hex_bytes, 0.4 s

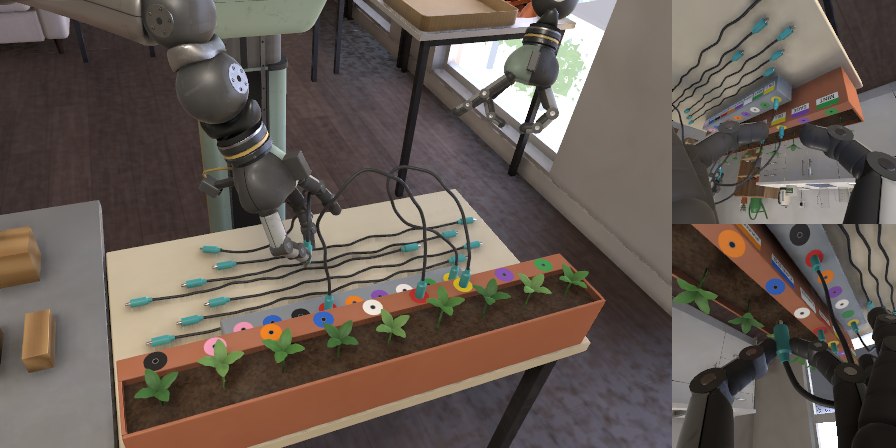R -10 473 516, 46 88 -9, 22 -2 97, 7, tips 0 -14 144, 23 78 145, 0 11 146, -23 78 145. L 348 467 844, -20 87 -45, 92 1 -40, 24, tips 0 22 129, 23 -102 130, 0 -20 131, -23 -100 131. Base. Camera 711, 4 64 77, 100 -7 0

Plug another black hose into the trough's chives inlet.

59185AA70800800800FFF800800800800800800800800800800800800800800800800800800CED800800800800800800800800800800800800800800800
